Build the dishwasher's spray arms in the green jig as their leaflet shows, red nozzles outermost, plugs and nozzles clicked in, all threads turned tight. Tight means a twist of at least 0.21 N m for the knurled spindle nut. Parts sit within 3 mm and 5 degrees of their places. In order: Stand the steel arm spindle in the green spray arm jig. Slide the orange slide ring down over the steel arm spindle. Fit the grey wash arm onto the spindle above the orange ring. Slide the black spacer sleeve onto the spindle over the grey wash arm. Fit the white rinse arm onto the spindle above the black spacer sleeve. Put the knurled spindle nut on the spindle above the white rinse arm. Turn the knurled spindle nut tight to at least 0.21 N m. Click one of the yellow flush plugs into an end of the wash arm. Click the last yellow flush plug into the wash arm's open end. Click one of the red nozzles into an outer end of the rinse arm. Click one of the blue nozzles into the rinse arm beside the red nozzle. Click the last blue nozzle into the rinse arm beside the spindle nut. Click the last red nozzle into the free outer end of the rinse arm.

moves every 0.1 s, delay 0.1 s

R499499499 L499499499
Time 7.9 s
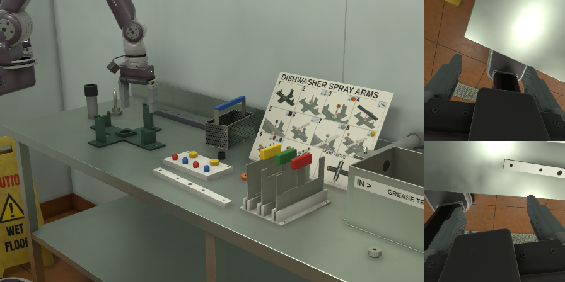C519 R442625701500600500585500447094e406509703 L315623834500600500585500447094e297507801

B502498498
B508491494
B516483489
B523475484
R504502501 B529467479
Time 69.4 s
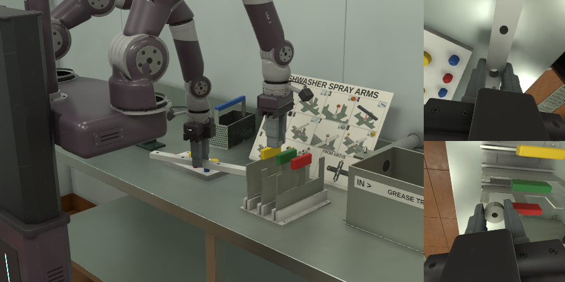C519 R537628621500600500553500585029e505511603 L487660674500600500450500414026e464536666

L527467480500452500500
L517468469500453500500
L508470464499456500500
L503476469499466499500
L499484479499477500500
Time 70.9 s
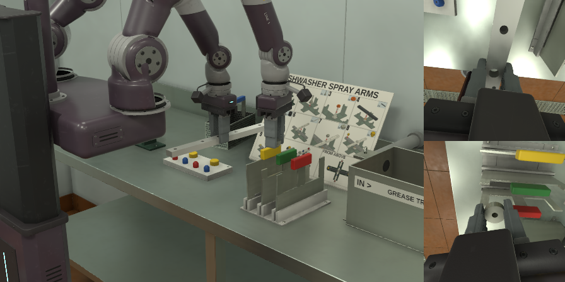C519 R535628623499600500553500585029e502511607 L500637659499600500564501423026e459523655

B498554501
B498556500
B498554500
B498548501
B498537501
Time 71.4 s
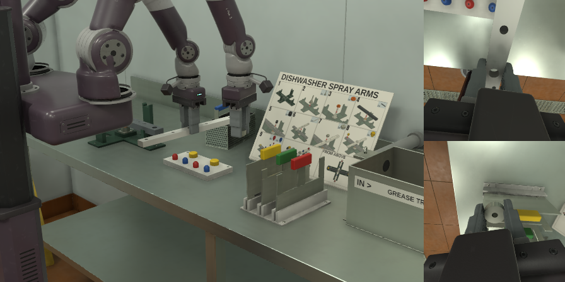C519 R513627645500600500553500585029e482511626 L479637681500600500564500423026e439523676

B498524500
B499510500
B502506500
B504511500
B506520500
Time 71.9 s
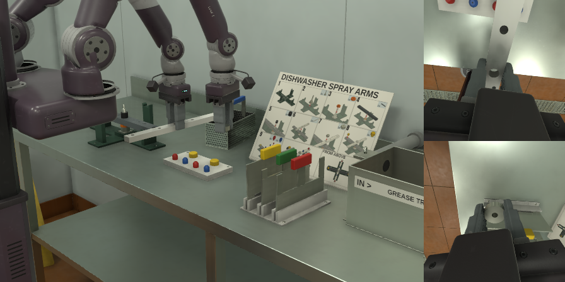C519 R505627653500600500553500585029e474511635 L470637689500600500564499423026e430523684

B508529500
B510537500
B512544500
B514549500
B515554499
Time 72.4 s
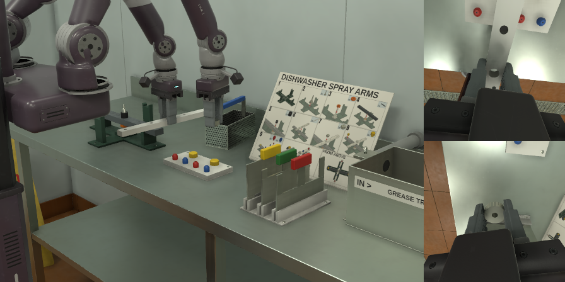C519 R497627669500600500553500585029e465511651 L462637705500600500564500423026e422523700

B516559499
B517563500
B518565500
B518566500
R499499500 B518566500
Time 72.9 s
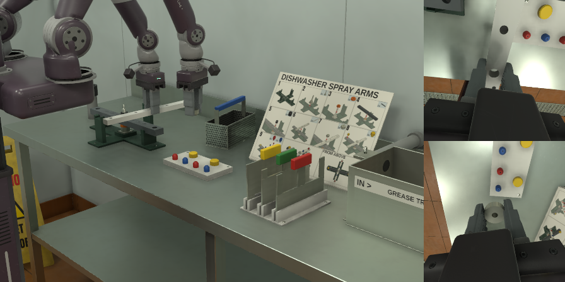C519 R481628699500600500553500585029e450511681 L446637735500600500564500423026e406523730

B518566500
B518563500
B517560500
B515557500
B514552500
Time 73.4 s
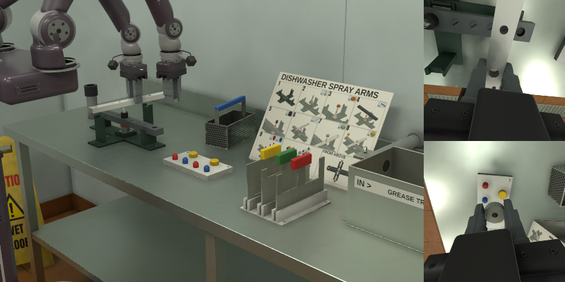C519 R464628732500600500553500585029e433511714 L430637768500600500564500423026e389523763

B513545500
B511539500
B509532500
B506524500
B504516500
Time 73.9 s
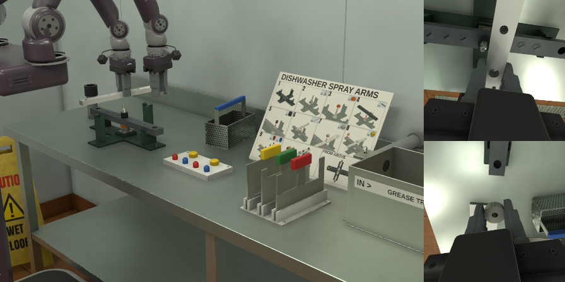C519 R453628752500600500553501585029e421511736 L419637789500600500564500423026e378523785

B502508500
hold
hold
hold
hold
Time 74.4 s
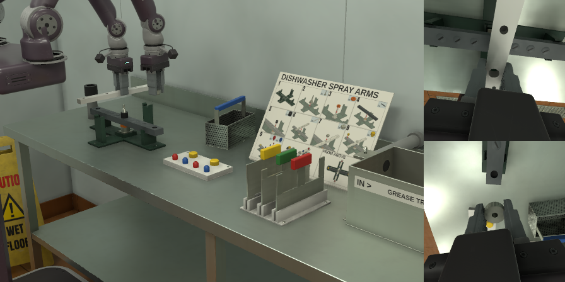C519 R451628757500600500553500585029e419511740 L416637794500600500564500423026e375523789

hold
hold
hold
hold
L500504500500497500500
